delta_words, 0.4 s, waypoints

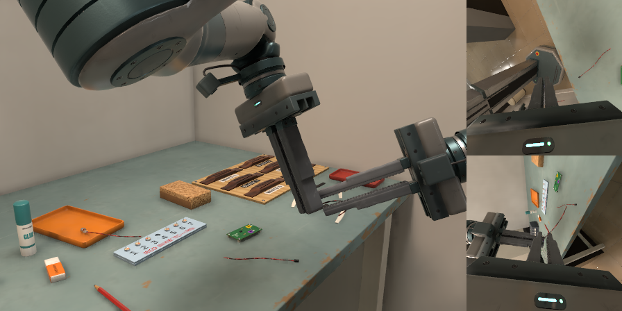R 136 228 556, -92 38 11, 33 89 -32, 13. L 103 223 539, 33 89 -32, -48 45 75, 4. Camera 1167, 0 28 96, 100 1 0

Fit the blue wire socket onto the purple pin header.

R left 4 near 2 tipaway 0 L right 0 tipaway 0 close 4
